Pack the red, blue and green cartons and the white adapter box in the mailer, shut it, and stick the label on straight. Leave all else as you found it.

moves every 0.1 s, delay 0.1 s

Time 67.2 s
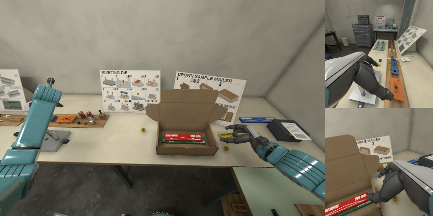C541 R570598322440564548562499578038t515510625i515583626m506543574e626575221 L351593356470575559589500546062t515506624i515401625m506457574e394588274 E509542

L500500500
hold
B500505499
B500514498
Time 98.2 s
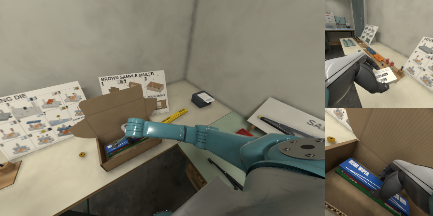C541 R454628334491599495448499586022t515521624i516572625m506545563e544593315 L360595256484570570598500521028t515484624i515425626m506455563e411594165 E469542

Rt500498500i500501500 L534523534498518500500e499502504
Rt500498500i500502500 L541518539498520499500
R500499500t500497500i500502500 L544513540498520499500
R500490500t500492500i500508500m500499504e499495505 L546508540499519500500
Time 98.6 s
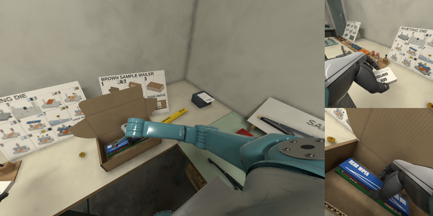C541 R454628334491599495448499586026t515518624i516574626m506545563e544593315 L377603272504573569600500495028t515484624i515425626m506455563e409595169 E469542

R501481500500500501500t500491500i500509500m500500506e501492507 L546506541499518500500
R506476501497501506500t500493500m500500506 L547503541498518500500
R513475502494501511500t500497500m500500506 L547502541498518500500
R522474504491502517500m500499505 L548501541499518500500
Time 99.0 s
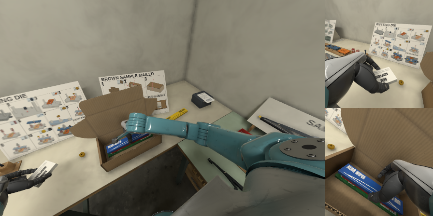C541 R456619334482598491449499586038t515510625i515583626m506544570e549591317 L397605289520574564595500469028t515484624i515425626m506455563e408600183 E469542

R529473505489503521500m500499504 L548501540499517500500e500509541
R532474503487503522500 L549501540499517501500e502507543
R533475502487503523500 L548500540499517501500
R531476502487503522500 L548500540499517500500
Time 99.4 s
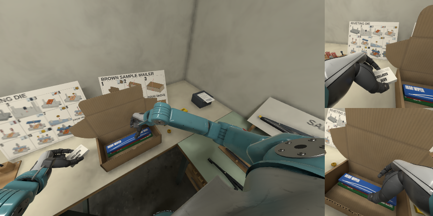C541 R467607335452585477454498589038t515510625i516583626m506543574e571590314 L418605305534576555585500447028t515484624i515425626m506455563e409603201 E469542

R528479501488502521500 L548501539499517501500
R522483501491501517500 L549502540499517501500
R517487500493501513500 L548503539499517501500
R509493500496501507500 L546505538499517501500e511493541
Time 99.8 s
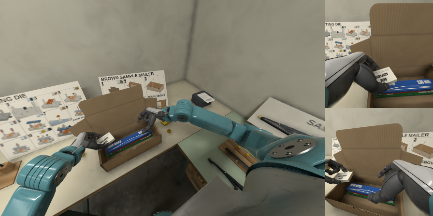C541 R477599335433566467456499590038t515510625i516583626m506543574e588587309 L439606322546578544569500428028t515484624i515425626m506455563e415603220 E469542

R503498500 L543508535499516501500e511491536
L534512527499513500500e509492526
L523514518500510500500e503493516
L510510509500506500500e498495507
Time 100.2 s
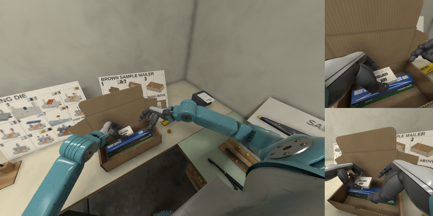C541 R477598335431564467456500590038t515510625i516583626m506543574e589586308 L454611333552579533553500415028t515484624i515425626m506455563e418600232 E469542

Le498498502
L499500500
L500500500
hold
hold
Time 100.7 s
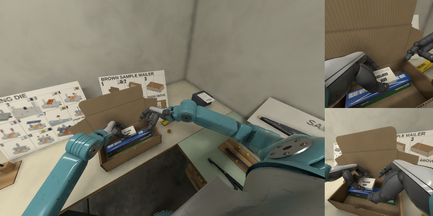C541 R477598335431565467456500590038t515510625i516583626m506543574e589586308 L455612334553579532551500414028t515484624i515425626m506455563e417599233 E469542

hold
L500511499
L500521499
L500524499501499500500
L500521500
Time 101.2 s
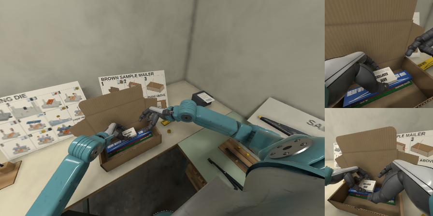C541 R477598335431565467456500590038t515510625i516583626m506543574e589586308 L455618334553579532552500414028t515484624i515425626m506455563e419601230 E469542

L500518500500500500500
L499515500
L500509500
hold
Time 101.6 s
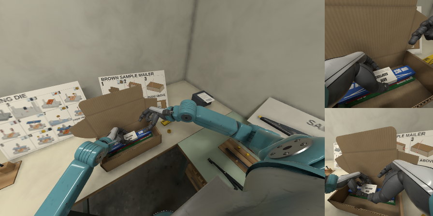C541 R477598335431565467456500590038t515510625i516583626m506543574e589586308 L455625334553579532552500414028t515484624i515425626m506455563e420602229 E469542

hold
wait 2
Lt501486498i501514497
Lt500495499i500505499
Lt500501500i500499500
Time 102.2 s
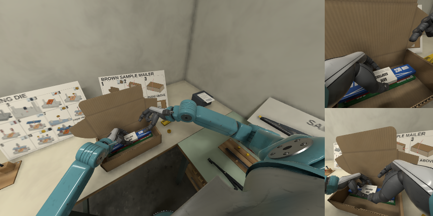C541 R477598335431565467456500590038t515510625i516583626m506543574e589586308 L455625334553579532552500415029t515484624i515425625m506455563e420602229 E469542

Lt500501500i500499500
Lt500502500i500498500
Lt500502500i500498500
Lt500505500i500494500m500500502
Lm500501506
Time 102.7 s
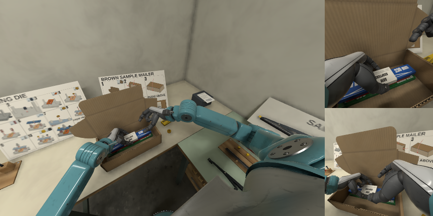C541 R477598335431565467456500590038t515510625i516583626m506543574e589586308 L455625334553579532552500415035t515488624i515421625m506455563e420602229 E469542

Lt500502500m500502507
Lm500501507
R498501500 L500499500m500500505
R488505497499500500500 L500490499m500499504
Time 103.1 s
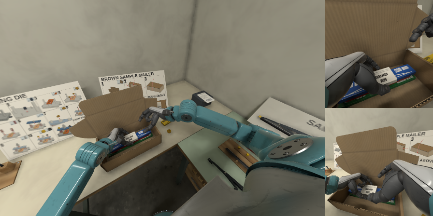C541 R477599335431565467456500590038t515510625i516583626m506543574e589587308 L455625334553579532552500415038t515490624i515417625m506457572e420602229 E469542

R477510493498501499500 L499479499
R467515488494503496500 L498469497e491493506
R464519485490505492500 L497460495e489491508
R470520487490505492500 L496449491502499502500e488490508
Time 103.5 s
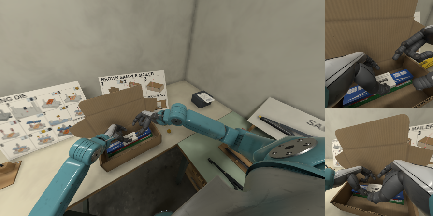C541 R465605330434565464460510591038t515510625i516583626m506543574e574595308 L454613333553579533552500415038t515490624i515417625m506456574e417600231 E469542

R480519491492504494500 L496442489504499503500e488488509
R491512495496503496500 L496439488506499504500e489486511
R497504498 L495438490507498504500e490484514
L494438493507498504500e491482519
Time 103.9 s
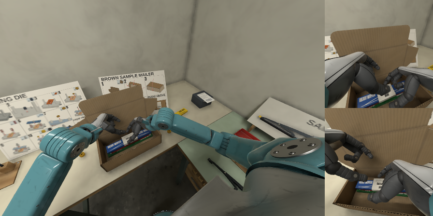C541 R459610327436567462465519592038t515510625i516583626m506543574e567598307 L452587328548578540554510416038t515490624i515417625m506456574e412595235 E469542

L494438496508498503500e492478523
L493439503509498503500e492475525
L492442512509498504500e486465524
L488455527510498504500e488467521
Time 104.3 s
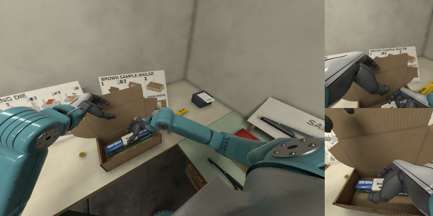C541 R460610327436567462465519592038t515510625i516583626m506543574e567598307 L449561330542575551556523420038t515490624i515417625m506456574e408583245 E469542

L486472539510498504500e491473515
L488492538508498504500e494483508
L490504529505498503500e497492502
L494507515
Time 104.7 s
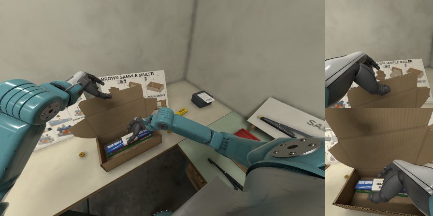C541 R460610327436567462465519592038t515510625i516583626m506543574e567598307 L443555345536571560556535425038t515490624i515417625m506456574e405575250 E469542

L498504505
L500502501501500500500
hold
hold
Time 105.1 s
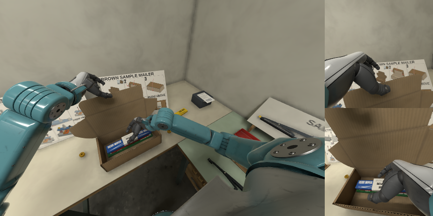C541 R460610327436567462465519592038t515510625i516583626m506543574e567598307 L443556346536570561556536425038t515490624i515417625m506456574e405575250 E469542

hold
R500509500 L500502500t500495500i500505500
R500518500499500500500 L500503500
R500523500 L500504500i500505500
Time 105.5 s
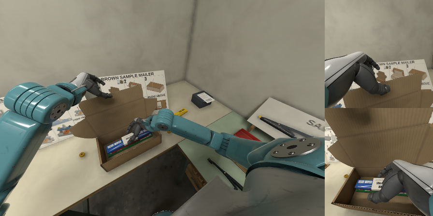C541 R460614327436567461465519592038t515510625i516583626m506543574e567599306 L443557346536570561556536425033t515487625i515420626m506456574e406576249 E469542

R500523500e504503495 L500504500t500496500i501505500
R500521500 L500505500i500505500
R500517500 L500505500t500496500i500505500
R500510499 L500505500t500496500i500505500
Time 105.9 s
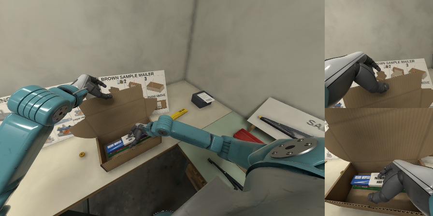C541 R459621328436566462465519592037t515510625i516581625m506543574e568600304 L443559346536570561556536425027t515483624i515426626m506456574e406577249 E469542

L500505500t500496500i500506500
Ri497503500 L499505501t500496500i500506500
L500505501t500496500i500506500
L500505500t500495500i500506500
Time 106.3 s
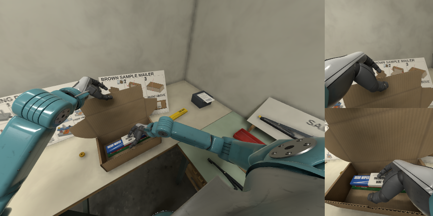C541 R459621328435566463465517592037t515510625i517581625m506543574e569600304 L443561346536570561556536426019t515478625i515432626m506456574e406578248 E469542

Ri496504500 L500505500t500495500i500506500
L499505501t499495500i500506500
Ri496505500 L499505501t500495500i501506500
L499505501t500495500i501506500
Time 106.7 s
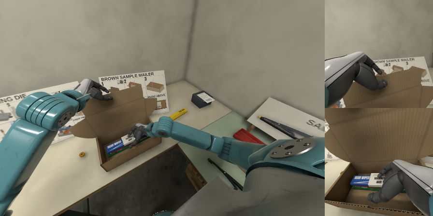C541 R459621328435566463465517592037t515510625i516582626m506543574e569600304 L443563346536570561556536425010t515473625i516439626m506456574e406579247 E469542

L500504501t500495500i501506500
Ri496505499 L500504501499500500500t500495500i501506500
L500504500t500495500i501506500
Ri496506499 L501502498501500500500t500495500
